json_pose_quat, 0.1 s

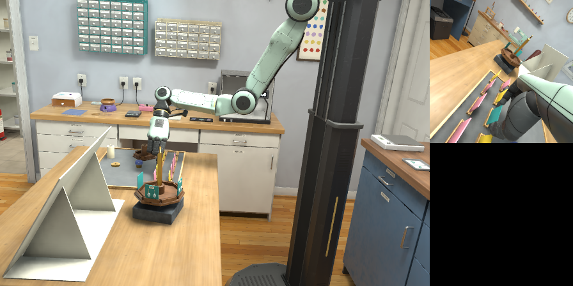R 576 -79 67, 8 -1 -100, 18 98 1, 29, tips 19 23 149, 20 89 150, 8 52 89, -13 49 80. Base. Camera 639 1330 601, -19 -93 -31, -98 18 6
{"arm": {"position": [0.576, -0.079, 0.067], "rotation": [0.038, 0.090, 0.995, -0.001], "gripper": 0.029, "thumb": [0.019, 0.023, 0.149], "index": [0.020, 0.089, 0.150], "middle": [0.008, 0.052, 0.089], "ring": [-0.013, 0.049, 0.080]}, "base": [0.000, 0.000, 0.000]}

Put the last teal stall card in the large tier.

{"arm": {"position": [0.576, -0.079, 0.063], "rotation": [0.039, 0.090, 0.995, -0.001], "gripper": 0.022, "thumb": [0.019, 0.027, 0.148], "index": [0.020, 0.085, 0.150]}}
